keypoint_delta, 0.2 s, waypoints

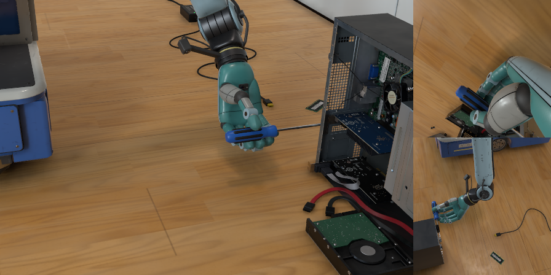R 97 484 925, 36 5 -93, -5 100 4, 18, tips 18 39 148, 25 75 149, 4 74 149, -16 73 144, -33 70 130. Camera 573, 1 47 88, 100 -3 0

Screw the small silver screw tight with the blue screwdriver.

R503500501499515500500486499t500519493i499488496m501493497r500498500
